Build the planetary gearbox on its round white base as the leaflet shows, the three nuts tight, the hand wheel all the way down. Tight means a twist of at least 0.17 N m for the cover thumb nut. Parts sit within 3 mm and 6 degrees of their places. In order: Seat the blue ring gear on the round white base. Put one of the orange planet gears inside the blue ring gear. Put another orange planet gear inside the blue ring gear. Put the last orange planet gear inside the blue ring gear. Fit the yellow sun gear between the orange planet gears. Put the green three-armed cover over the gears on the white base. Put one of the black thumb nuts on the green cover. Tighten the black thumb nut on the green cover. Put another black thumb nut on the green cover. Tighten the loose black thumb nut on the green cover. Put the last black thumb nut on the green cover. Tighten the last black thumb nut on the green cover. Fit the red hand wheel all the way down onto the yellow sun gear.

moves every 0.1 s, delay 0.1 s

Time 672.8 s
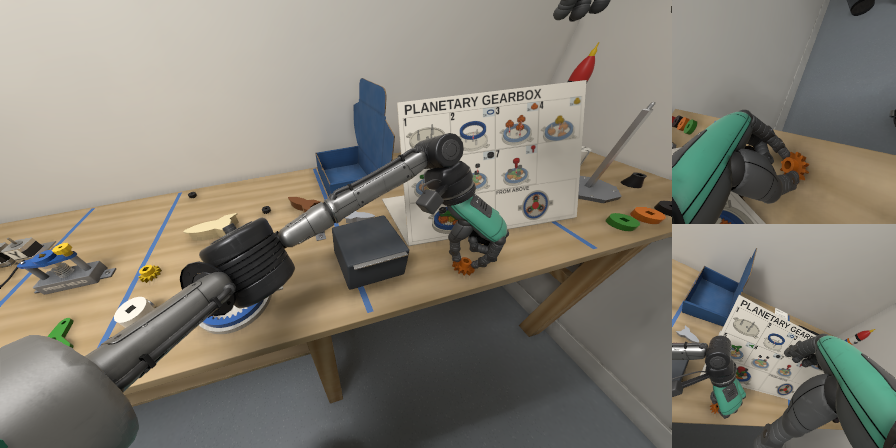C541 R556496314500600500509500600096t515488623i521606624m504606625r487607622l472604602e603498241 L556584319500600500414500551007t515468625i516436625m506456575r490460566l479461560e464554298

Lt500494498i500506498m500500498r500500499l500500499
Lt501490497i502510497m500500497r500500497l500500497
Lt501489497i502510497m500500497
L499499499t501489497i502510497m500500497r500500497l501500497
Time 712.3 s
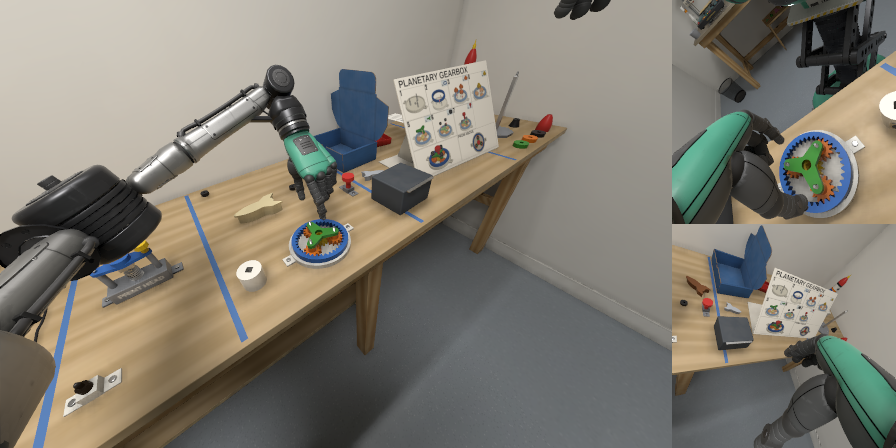C541 R556495314500600500509500600096t515488623i521606624m504606625r487607622l472604602e603498241 L480563344499600501443499582047t515496624i515411626m507456574r491460565l479461560e421534303

hold
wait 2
Lt500502500i501497500m499500504
Lt500507500i504491500m498496522
Lt500512500i506487500m498473544
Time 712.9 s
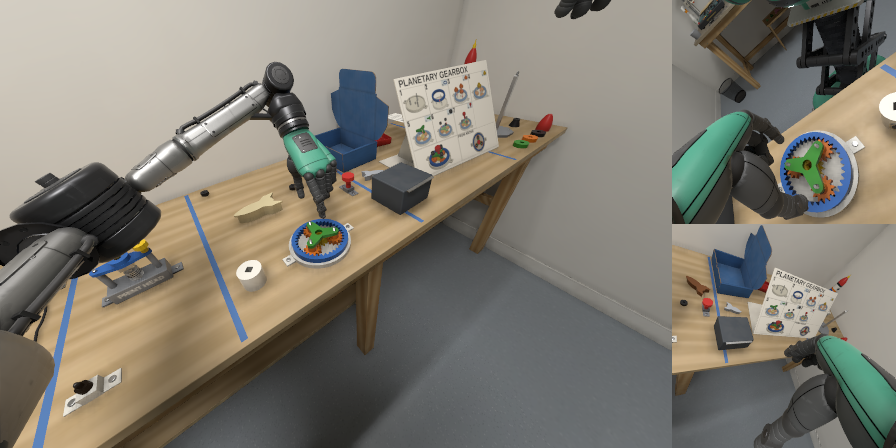C541 R556495314500600500509500600096t515488623i521606624m504606625r487607622l472604602e603498241 L480563344499600500443499582049t515497624i515409626m506457577r491460565l479461560e422534303

Lt500514499i507487499m500448545
Li503492498m501444527
Li503497499m501465506
Lm501483499
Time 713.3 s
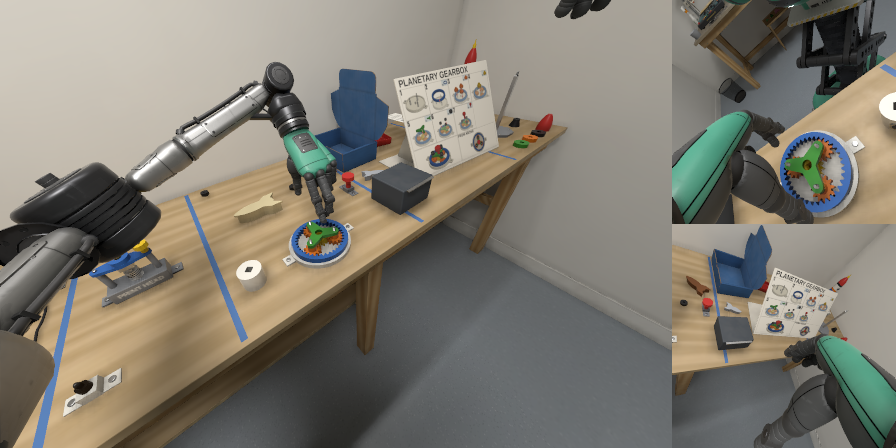C541 R556495314500600500509500600096t515488623i521606624m504606625r487607622l472604602e603498241 L480563344499600500443499582096t515511623i522397625m506404626r491460565l479461560e422534303

hold
hold
hold
hold
L500500505500495500500t500492501i500503500m500505500
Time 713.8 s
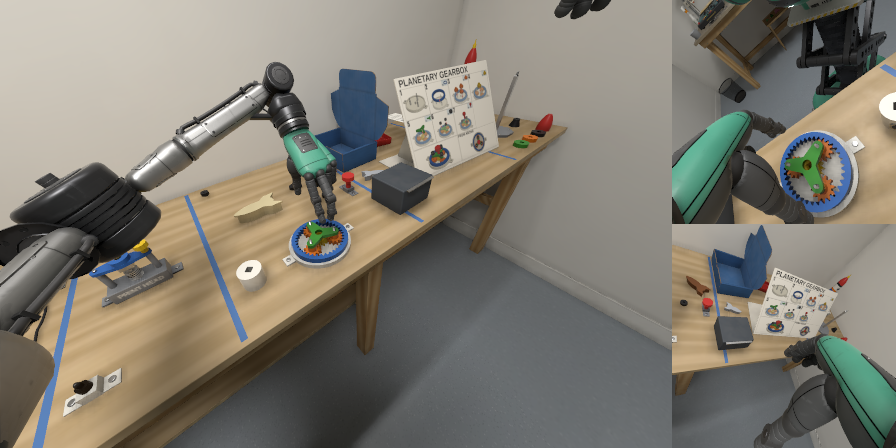C541 R556495314500600500509500600096t515488623i521606624m504606625r487607622l472604602e603498241 L480563344499600500443499582096t515512623i523397625m506394625r491460565l479461560e422534303

L501499512501489500500t500486501i500508500m500511500
L502499518501481500500t500485501i500509500m500513501
L502498522500474500500t500487500i500506499m500513500
L501498524500470500500t500487500i500508499m500512500
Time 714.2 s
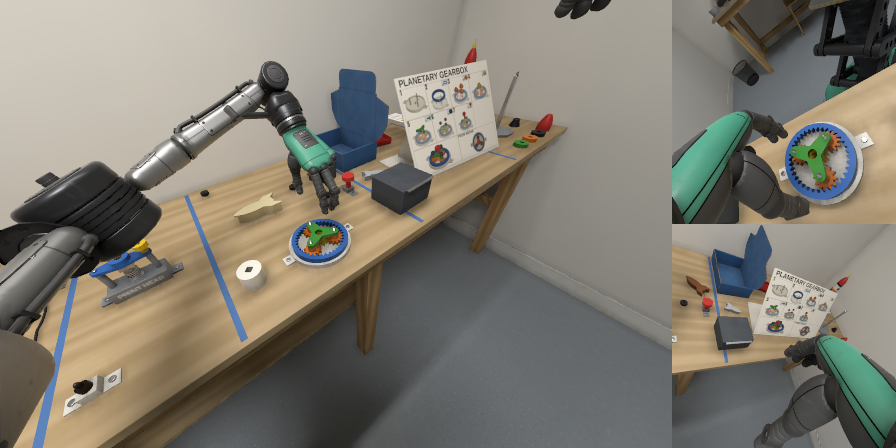C541 R556495314500600500509500600096t515488623i521606624m504606625r487607622l472604602e603498241 L481562350499600500427499569077t515498624i523407626m506405625r491460565l479461560e422533303

L501497523501468499500t500486500i500510500m500512500
L501498522501466499500t500486500i500511500m500512500e485498496
L501498521501466500500i500511500m500512500e484498494
L502498521501467500500t500498500i500511500m500505500e486498494
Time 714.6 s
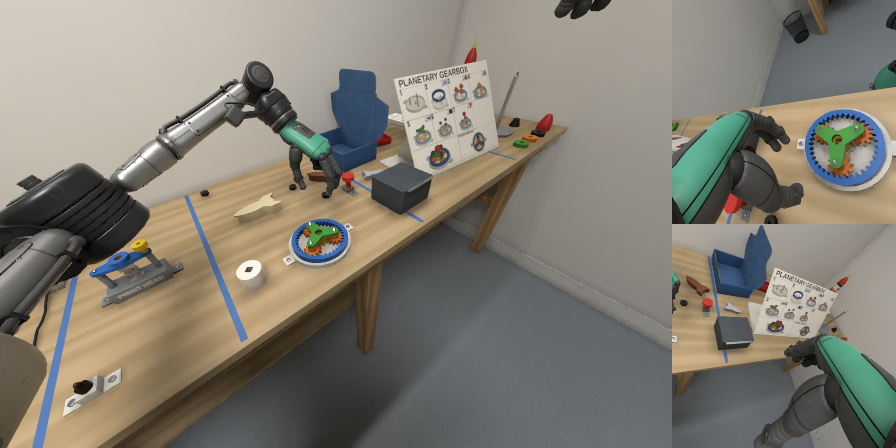C541 R556495314500600500509500600096t515488623i521606624m504606625r487607622l472604602e603498241 L481562360499600499404499528047t515481624i523418626m506421625r491460565l479461560e418533302

L502498520502467500500t500499500i501505500m500505500
L502499520502466500500t500502500m500501500
L501500520501466499500t500496499i500501499m500503499l500500499
L501501520501467499500t500499500i500503500m500502500l501500500
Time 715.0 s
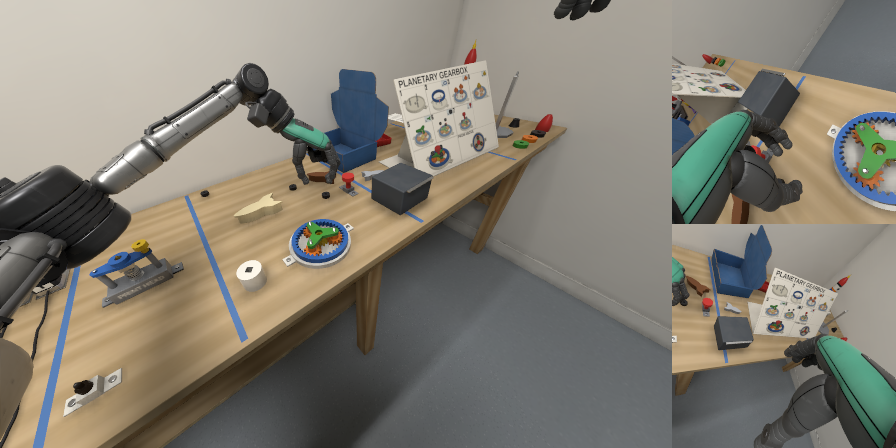C541 R556496314500600500509500600096t515488623i521606624m504606625r487607622l472604602e603498241 L482561368499600500402499479039t515480624i524425626m506426625r491460565l479461560e413532300

L502501520501467500500t500498500
L502502520501467500500t500496500i500503500m500502500r499500498l500500498e498493499
L502504520502467500500t500500501i500501500m501500500r499500501l499500500
L501507520502466500500t500501500m500499500l500500501
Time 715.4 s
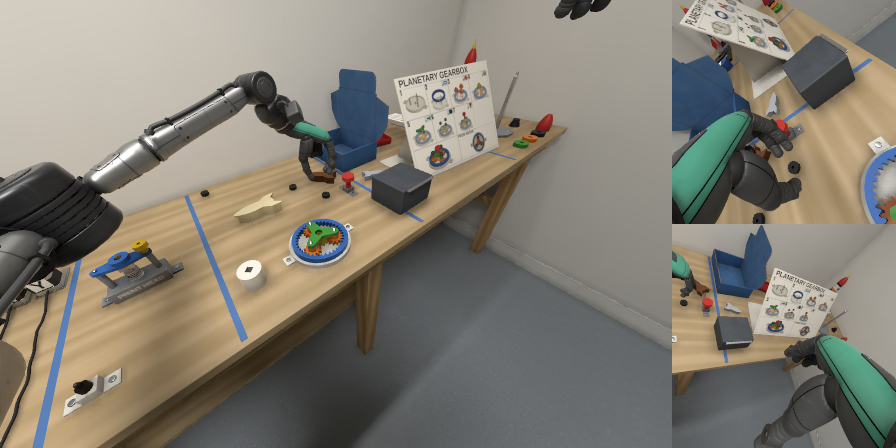C541 R556495314500600500509500600096t515488623i521606624m504606625r487607622l472604602e603498241 L483562377500600499424499435033t515476624i524429625m506429625r490460565l479461558e412531299

L502509520501467500500i500499500m500499500
L502513518501468500500
L502516516501470500500
L502519511501475500500
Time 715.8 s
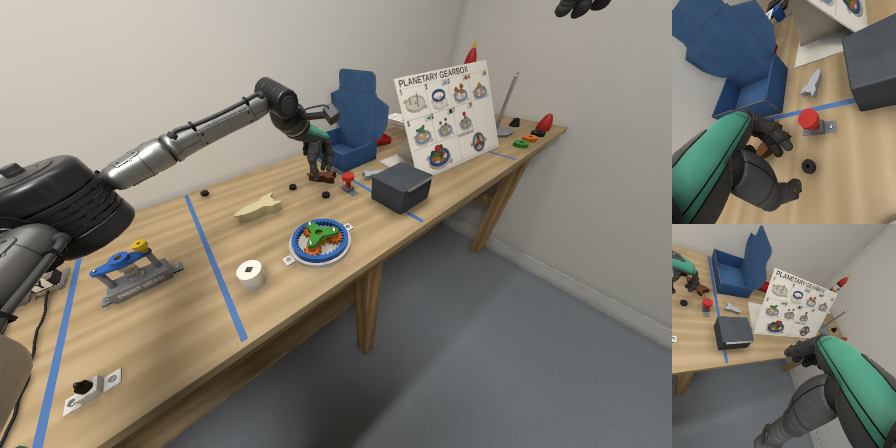C541 R556495314500600500509500600096t515488623i521606624m504606625r487607622l472604602e603498241 L484567385500600500462500407035t515478624i524428625m506428625r490460566l479461560e416530301

L501520506501481500500e510501503
L500518502501489500500
L500512500
L500508499
